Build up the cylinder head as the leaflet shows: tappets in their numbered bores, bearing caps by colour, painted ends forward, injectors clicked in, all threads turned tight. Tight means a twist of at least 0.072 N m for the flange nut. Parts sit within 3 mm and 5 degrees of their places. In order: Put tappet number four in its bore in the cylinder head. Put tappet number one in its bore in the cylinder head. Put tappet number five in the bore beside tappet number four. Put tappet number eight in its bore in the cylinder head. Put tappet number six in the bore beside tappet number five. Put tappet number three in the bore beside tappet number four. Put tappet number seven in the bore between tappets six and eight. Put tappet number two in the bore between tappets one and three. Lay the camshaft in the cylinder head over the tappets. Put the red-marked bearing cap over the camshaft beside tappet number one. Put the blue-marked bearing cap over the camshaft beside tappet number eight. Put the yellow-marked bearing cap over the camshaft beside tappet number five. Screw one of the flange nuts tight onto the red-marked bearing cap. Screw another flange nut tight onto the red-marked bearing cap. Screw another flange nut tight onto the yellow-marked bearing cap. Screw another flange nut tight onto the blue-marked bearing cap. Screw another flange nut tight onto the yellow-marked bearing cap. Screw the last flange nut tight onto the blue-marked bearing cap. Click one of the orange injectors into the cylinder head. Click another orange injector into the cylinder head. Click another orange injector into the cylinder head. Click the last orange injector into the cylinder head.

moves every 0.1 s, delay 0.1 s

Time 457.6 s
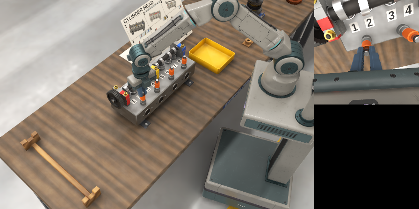C553 R485783479500600500580500560011e559684502

R500508500
R500511500
R501513500
R499501500500500500500
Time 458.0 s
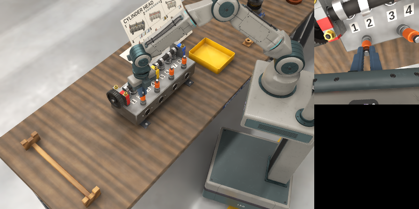C553 R485783479500600500580500560011e559684502

R499499500
hold
hold
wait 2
R500498500
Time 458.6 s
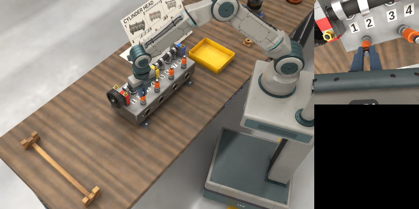C553 R485783479500600500580500560011e559684502

R500497500
hold
hold
hold
R500499500
hold
hold
hold
R500500500
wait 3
R500500500500500500512
hold
hold
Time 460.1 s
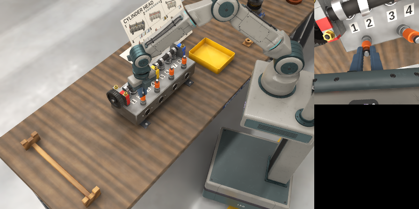C553 R485783479500600500580500560023e560684502

hold
R501499500
R500494500
R500488500
R500481500
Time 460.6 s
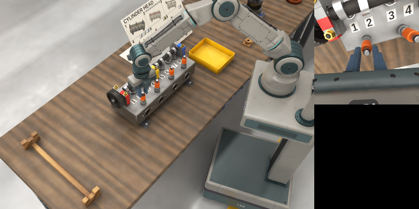C553 R485782479500600500580500560023e560683502

R501474501500500500513
R503464501
R508458501500500500515
R518458502
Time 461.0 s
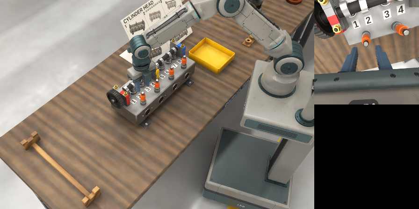C553 R486767479499600500580500560051e566676501

R527463503500500499512
R533473504
R535483504500500500505
R531491504
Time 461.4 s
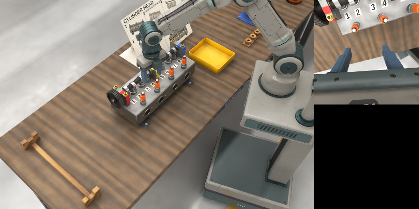C553 R499755480500600500580500560068e579665502

R525495503
R517499502500500499500
R510500501
hold
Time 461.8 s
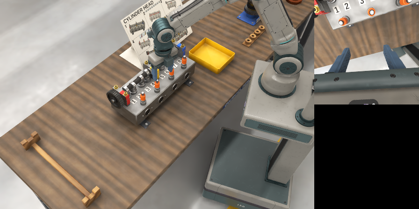C553 R506754481500600500580500560068e585661502

R501500500500500500503
R500500500
hold
hold
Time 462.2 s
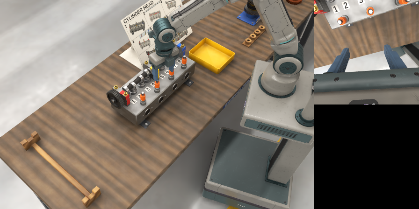C553 R507754481500600500580500560071e586660502

hold
hold
hold
hold
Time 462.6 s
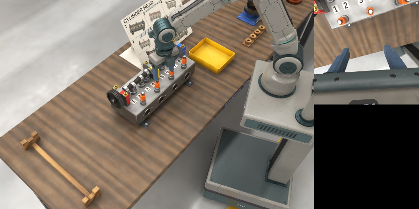C553 R507754481500600500580500560071e586660502

hold
hold
hold
hold
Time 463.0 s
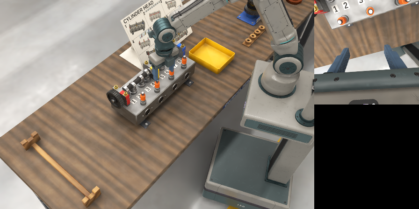C553 R507754481500600500580500560071e586660502

done
